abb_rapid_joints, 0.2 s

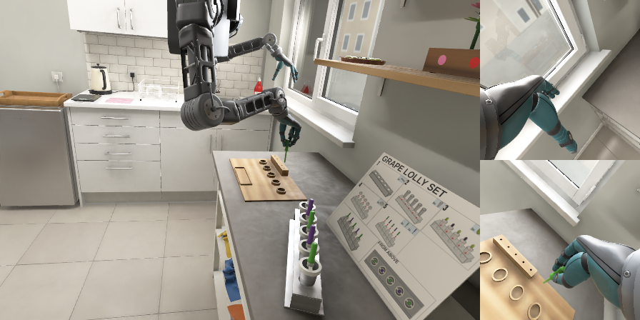R joints 9 27 -55 116 5 -64 30, 374 -7 177, 1 0 -100, 84 55 1, 4, tips 15 36 124, 24 54 126, 6 55 125, -10 42 56. L joints -44 39 55 133 65 -74 -3, 323 499 383, 0 0 -100, -100 0 0, 96, tips 15 12 123, 21 -106 124, 4 -106 125, -13 -107 122. Torso joints 635. Base. Camera 334 -1195 553, -12 92 -37, 98 16 8
T_ROB_R: MoveAbsJ [9.1,27.4,-55.2,115.8,5.2,-64.0,29.6], vmax, fine, tool0;
T_ROB_R: g_MoveTo 3.9;
T_ROB_R: Set_thumb [14.9,35.6,124.4];
T_ROB_R: Set_index [24.4,53.6,125.6];
T_ROB_R: Set_middle [5.7,55.4,125.1];
T_ROB_R: Set_ring [-9.9,42.1,55.7];
T_ROB_L: MoveAbsJ [-44.5,38.8,55.3,132.8,64.5,-73.8,-2.6], vmax, fine, tool0;
T_ROB_L: g_MoveTo 96.0;
T_ROB_L: Set_thumb [15.0,12.0,123.1];
T_ROB_L: Set_index [21.1,-105.7,124.2];
T_ROB_L: Set_middle [4.0,-106.2,125.3];
T_ROB_L: Set_ring [-12.5,-106.9,121.5];
Set_torso [634.6];
Set_base [0.0,0.0,0.0];

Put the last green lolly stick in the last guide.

T_ROB_R: MoveAbsJ [6.1,33.0,-50.0,119.8,5.1,-64.6,34.2], vmax, fine, tool0;
T_ROB_R: g_MoveTo 0.0;
T_ROB_R: Set_thumb [15.8,44.3,122.1];
T_ROB_R: Set_index [22.9,48.4,123.7];
T_ROB_R: Set_middle [5.5,50.8,122.9];
T_ROB_R: Set_ring [-9.9,42.2,55.6];
T_ROB_L: MoveAbsJ [-44.5,38.9,55.3,132.9,64.4,-73.8,-2.5], vmax, fine, tool0;
